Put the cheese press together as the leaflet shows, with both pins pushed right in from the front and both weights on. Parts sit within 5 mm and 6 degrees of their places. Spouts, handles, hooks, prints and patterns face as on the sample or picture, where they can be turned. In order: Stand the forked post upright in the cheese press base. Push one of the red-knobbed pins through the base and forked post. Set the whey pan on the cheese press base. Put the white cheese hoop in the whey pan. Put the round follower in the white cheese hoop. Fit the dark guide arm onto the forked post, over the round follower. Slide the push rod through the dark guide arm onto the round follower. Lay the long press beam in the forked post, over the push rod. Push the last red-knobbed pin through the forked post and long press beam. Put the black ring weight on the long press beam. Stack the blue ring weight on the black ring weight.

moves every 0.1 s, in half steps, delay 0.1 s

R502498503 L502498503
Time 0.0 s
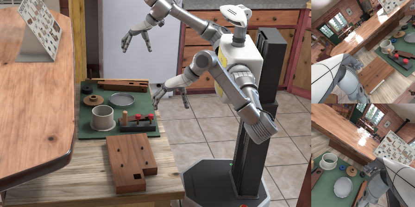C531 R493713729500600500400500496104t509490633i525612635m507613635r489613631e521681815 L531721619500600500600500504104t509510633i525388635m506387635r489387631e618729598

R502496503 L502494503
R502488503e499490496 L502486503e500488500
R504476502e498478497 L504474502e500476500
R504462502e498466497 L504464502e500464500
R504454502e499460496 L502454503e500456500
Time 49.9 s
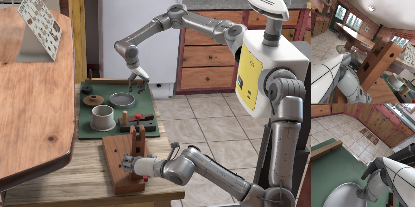C531 R491769730470595492592531524017t515527634i517574635m507547580r489544571e543685775 L500754576479543588597501522072t511493634i525405635m506405635r488404631e621756523

hold
R502504499t500502500i499498500
R502512499t501504500i500496500
R502524499
R502534499t500503500i500495500
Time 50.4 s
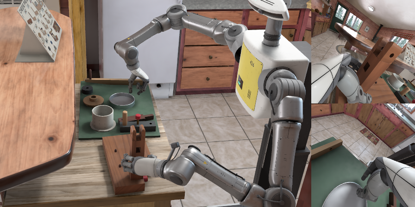C531 R491771730470595492592531524013t515530634i516572635m507547580r489544571e542685775 L500754576479543588597501522072t511493634i525405635m506405635r488404631e621756523

R503536500t500503500i500496500
R503532500500500503500
R502522499i500497499
R503514500t501509498i502489497m500500498r500500498
Rt500501500i500499500m500501500r500500501
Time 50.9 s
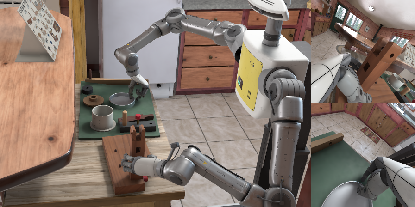C531 R491780730469595492592532524007t516533634i517566635m507547580r489544571e541690774 L500754576479543588597501522072t511493634i525405635m506405635r488404631e621756523

Rt500503499i500497499r500499500 L502500499
Rt500508498i501493498m500500498r500500498
Rt499498501i499503501m500500501r500500501
Ri499505502r500500501
Rt499499501i499502501
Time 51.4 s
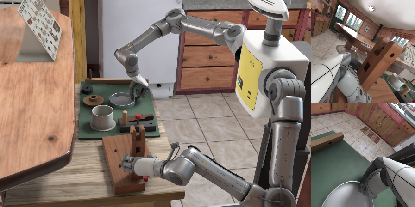C531 R491780730469595492592532524002t516537634i517563635m507547580r489543571e541690774 L500755576479542588597501522072t511493634i525405635m506405635r488404631e621756523

Rt501516495i502485495m500500498r500501498
Rt500501500i500500501m500499500r500501500
Rt500500501i500501501r500500501
Rt500506498i501495498m500499500r500499500
Rt502522492i504479491m500500497r500500497
Rt504531485i506471485
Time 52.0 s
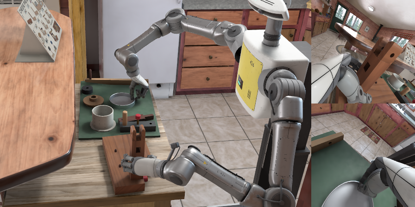C531 R491780730469595492592532524000t517541634i518560635m507546580r489544571e541690774 L500755576479542588597501522072t511493634i525405635m506405635r488404631e621756523

Rt503528487m500500496r500500497
R503486498t503528487m500500497r500500497
R505472496500498500500t503528486i505475486m500500497r500500497
R509452486500496500500t503529486i505476487m500500497r500500497
R518436470500492500500t503529486m500500497r500501497
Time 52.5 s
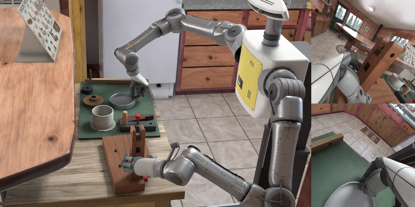C531 R491778730470595492592531524000t517543633i518556633m507547575r489544566e542689774 L500755576479543588597501522072t511493634i525405635m506405635r488404631e621756523

R528424450500482500500t503529486m500500497r500501497
R533422436500472500500t503529486m500500497r500501497
R534426425500466500500t503529486m500500497r500501498
R535434420500466500500t503529486m500501497r500501498
R533440414500466500500t503529486r500501499
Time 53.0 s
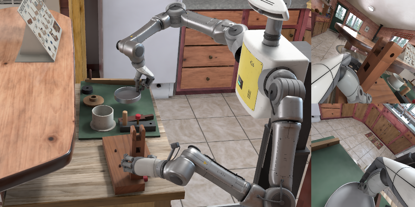C531 R498760716472595487586531541000t517543633i518556634m507547570r489545561e540682773 L500755576479542588597501522072t511493634i525405635m506405635r488404631e621756523

R530444409500464500500t503529486m500501498r500501499e454484452 Le496500501
R525452405500464500500t503529486m500501499
R519460401497466500500t503529486
R514470398497466500500t503529486
R507478395500464500500t503529486
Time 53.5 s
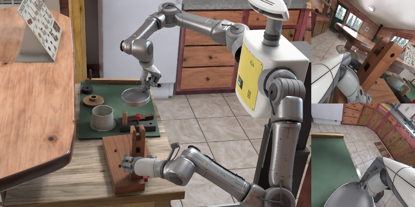C531 R505747692477595479569531566000t517543633i518556634m507549568r489546560e528678760 L500755576479542588597501522072t511493634i525405635m506405635r488404631e621756523

R501486393500464500500t503529486
R495494392497466500500t503529486e453488398
R489504394497466500500t503529486e459480396 Le497502502
R484512397498466501500t503529486e465492399
R479518401497464502500t503529486
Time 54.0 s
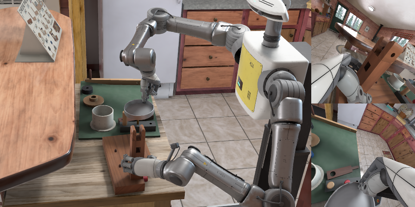C531 R504745660488595473542530586000t517543633i518556634m507549568r489546560e513677729 L500754576479542588597501522072t511493634i525405635m506405635r488404631e621756523

R476528403497466502500t503529486
R470534405497466502500t503529486
R467542408498466501500t503529486
R467548415498468501500t503529486
R470550425497472502500t503529486
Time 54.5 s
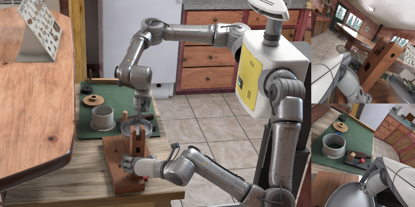C531 R497754634497595470514530594000t517543633i518556634m507549568r489546560e510682703 L500755576479542588597501522072t511493634i525405635m506405635r488404631e621756524

R476548443497480502500t503529485
R484544462497488502500t503529485
R491534482t503529485
R496524495t503529486
R500512503t503529486
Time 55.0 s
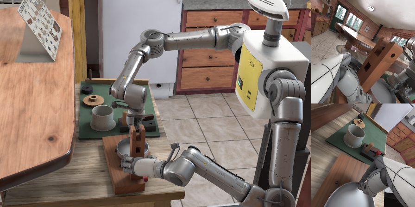C531 R492766622501595470501530595000t518544633i518556634m507549568r489546560e511688692 L500755576479542588597501522072t511493634i525405635m506405635r488404631e621756524

R501502504498500501500t503529486
Rt503529486
Rt503529486
Rt503529485
Rt503529485
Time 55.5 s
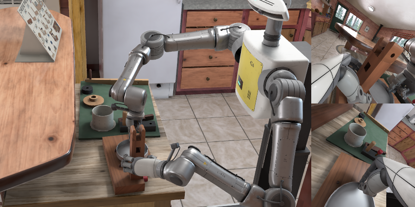C531 R492767622500595469501531595000t517544633i518556634m507549568r489546560e511689692 L500755576479542588597501522072t511493634i525405635m506405635r488404631e621756524

R501498504t503529485
R502498506t503529486
Rt503529486
Rt503529486
Rt503529485
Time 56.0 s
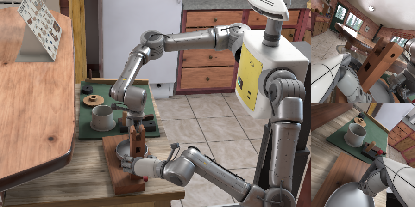C531 R492767623500595469501531595000t517544633i518556634m507549568r489546560e511689692 L500755576479542588597501522072t511493634i525405635m506405635r488404631e621756524

Rt503529485
R500498503497500500500t503529485
R498500501496500501500t503529485
R497502502494500502500t503529485
R497504502492500503500t503529486
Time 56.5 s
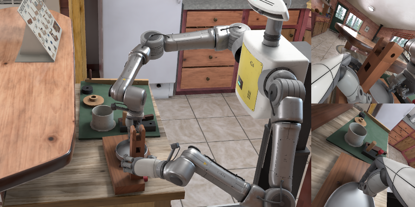C531 R491768622500595468501532595000t518544633i518556634m507549568r489546560e511689693 L500755576479542588597501522072t511493634i525405635m506405635r488404631e621756524

R495504504492500503500t503529486
R496506501494500502500t503529486
R497506500496500501500t503529485
R501506502t503529485
R502506503t503529485
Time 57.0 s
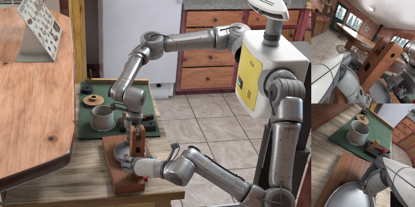C531 R490770622498593464500536593000t517544633i518556634m507549568r489546560e511690694 L500755576479542588597501522072t511493634i525405635m506405635r488404631e621756524

R502508503t503529485
R501508502t503529485
R501508502t503529485
R502506503t503529485
R502504503t503529485
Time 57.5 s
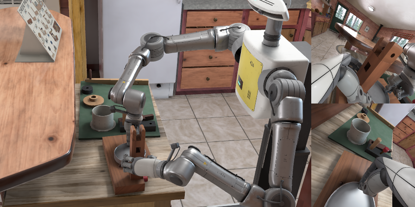C531 R490773622498593464500536593000t518544633i518556634m507549568r489546560e511692694 L500755576479542588597501522072t511493634i525405635m506405635r488404631e621756524

R502502503t503529485
R502502503t503529485
R502502503t503529485
R502504503t503529485
R501504502t503529485
R501504502t503529485
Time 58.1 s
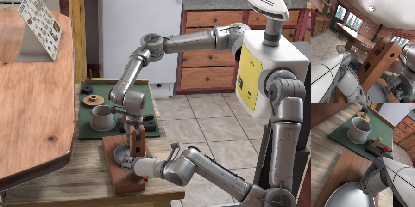C531 R490773622498593464500536593000t518544633i518556633m507549568r489546560e511693694 L500755576479542588597501522072t511493634i525405635m506405635r488404631e621756524

Rt503529485
Rt503529485
Rt503529485
Rt501515494i502487495
R502500503t500500501i500499500
R502496503t500499500i500501500
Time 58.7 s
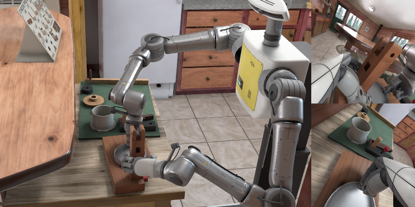C531 R490773622498593464500536593000t517543633i518556634m507549568r489546560e511693694 L500755576479542588597501522072t511493634i525405635m506405635r488404631e621756524

hold
R503492500t500501499i500501500
R503482500t500500499i500501500
R501468504i500502499
R498454511500498500500t500499499i500501499
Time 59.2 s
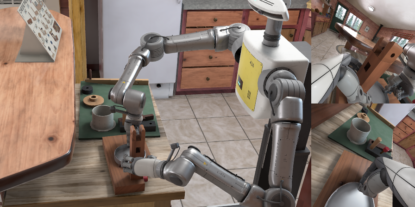C531 R490772622498593463500537593000t517541633i518559634m507549568r489546560e511692694 L500755576479542588597501522072t511493634i525405635m506405635r488404631e621756524

R489448525504490502500t499498500i499502500m500500502r500499502
R479452545508482504500t499497501i499503502m500498504r500499506
R471460561511474505500t499497502i499504502m500499508r500499506
R463466572514470505500i499503501m500499505r500499506
R460472577516468505500t500498501i500502501r500499505
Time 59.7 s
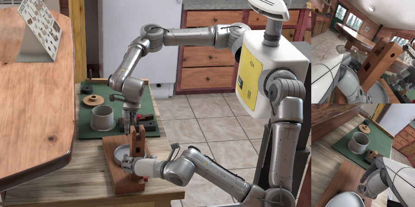C531 R486761630500595468488532594001t516538634i517563635m507547572r489545565e510683701 L500755576479542588597501522072t511493634i525405635m506405635r488404631e621756524

R460476577516468505500t500499500m500500502r500498505
R458480578516466505500i500501500r500499503
R457482576518466507500m500500502
R455486578518468507500m500500502
R454490576515468507500m499500502
